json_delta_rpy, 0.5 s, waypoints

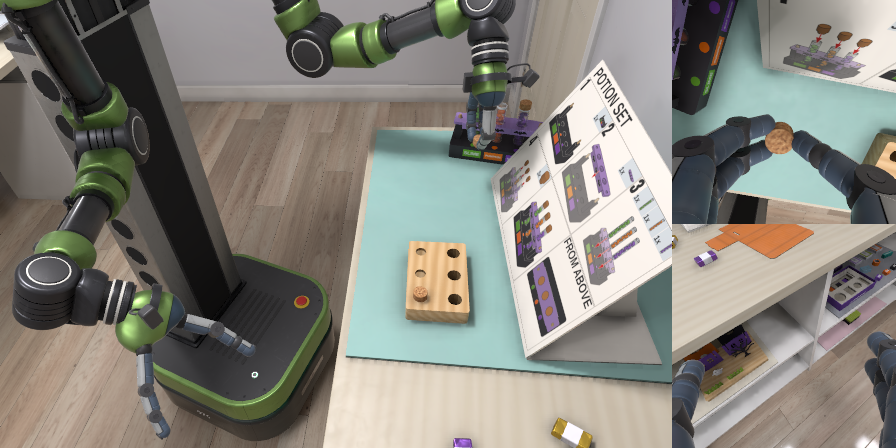R 401 -419 90, 76 -20 -62, -26 -97 0, 126, tips 0 -75 146, 12 74 147, -12 74 147. L 607 184 141, 0 0 -100, 44 -90 0, 12, tips 0 14 144, 12 -16 146, -12 -15 146. Base. Camera 753 -617 705, -37 61 -70, 89 44 -8

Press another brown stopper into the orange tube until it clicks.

{"right": {"position": {"x": 0.1, "y": 0.1, "z": 0.0}, "index": {"index_x": 0.0, "index_y": -0.1, "index_z": 0.0}, "middle": {"middle_x": 0.0, "middle_y": -0.1, "middle_z": 0.0}}, "left": {"position": {"x": 8.4, "y": 119.4, "z": 23.9}, "rotation": {"roll": 0.1, "pitch": -0.2, "yaw": 20.6}, "grip": 0.00, "thumb": {"thumb_x": 0.0, "thumb_y": -16.5, "thumb_z": -7.2}, "index": {"index_x": 0.0, "index_y": 15.0, "index_z": -5.9}, "middle": {"middle_x": 0.0, "middle_y": 15.8, "middle_z": -6.6}}}
